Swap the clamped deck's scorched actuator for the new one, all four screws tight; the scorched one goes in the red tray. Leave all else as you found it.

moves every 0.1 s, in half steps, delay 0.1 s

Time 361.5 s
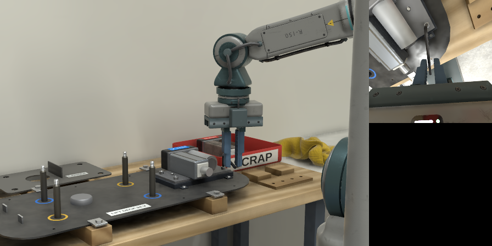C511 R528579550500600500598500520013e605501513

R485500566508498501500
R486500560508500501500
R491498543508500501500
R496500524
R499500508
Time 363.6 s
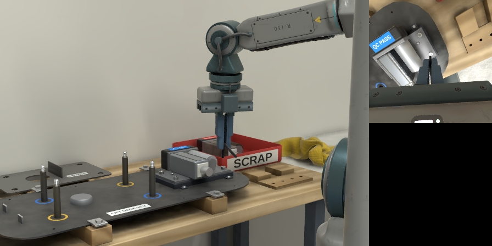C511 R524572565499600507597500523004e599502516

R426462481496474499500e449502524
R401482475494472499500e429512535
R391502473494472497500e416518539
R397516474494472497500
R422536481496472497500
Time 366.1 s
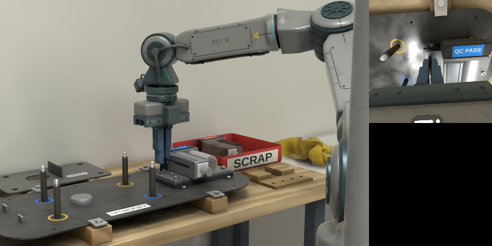C511 R492579557500600500578500562004e575511529

hold
hold
R502500498
R510502490
R518502479502500502500e528494493
R528500464505500505500e545488485
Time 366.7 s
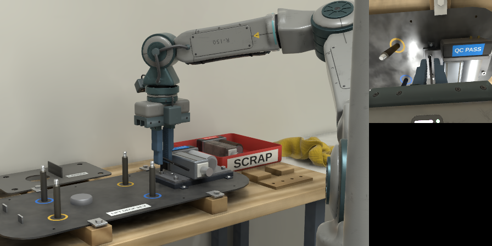C511 R492579556500600500578500562013e575511529

R534500455507500505500
R531502459505500505500
R523502469504500503500
R513500486502500502500
R503500494500502500487
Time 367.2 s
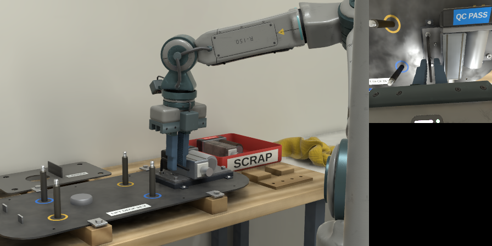C511 R500579547496600505578500562013e586506524

R494500497496514497500
R487498494493526495500
R481498493491540494500
R477498492490550496500e463494504
R475498494492554497500
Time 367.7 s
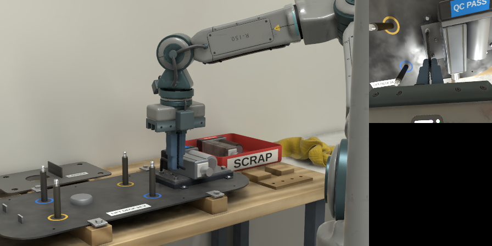C511 R498579545499600502588500548004e583504523

R472500495496554499500
R472502497500554500500
R472502499502556500500
R471502503502556500500
R473502505500556502500e472492495
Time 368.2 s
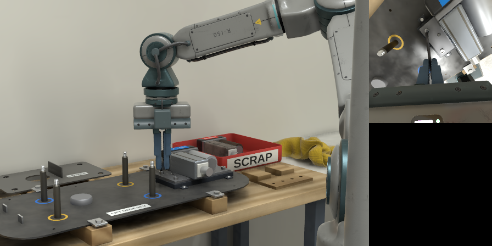C511 R492578543501600499600499502004e574500522

R472502507502556502500e474494496
R472502511502556502500
R473502514502558500500
R475502516502558500500
R476502520502558500500
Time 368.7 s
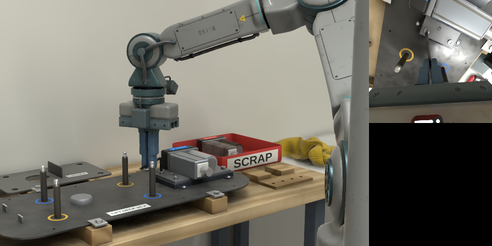C511 R485578545500600498589499455004e566498521

R478502523502558502500
R480502525502558500500
R481502525502556500500
R485502526502550500500e482500499
R488502522504540501500e487502502
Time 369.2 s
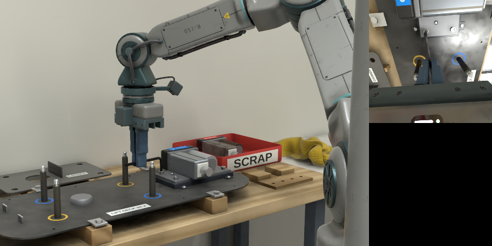C511 R480578549500600498558499419005e559497519

R493502517504526501500e494500501
Re496498497
hold
hold
R502502502502494500500
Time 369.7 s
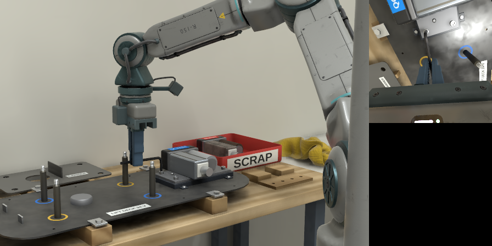C511 R478578551499600499544500410005e557497519

R504502499500482500500
R507502495500478500500
R507504493500478500500
R507504495500484500500
R504502499500494500510
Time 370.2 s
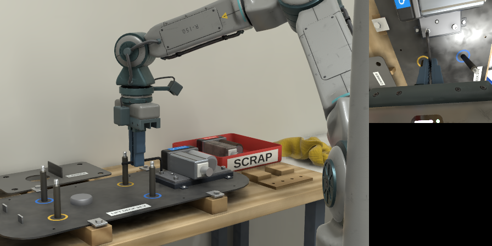C511 R479578550499600500556500417004e559497519

R502502500500498500509
hold
hold
R502500502
R511500508500500498500
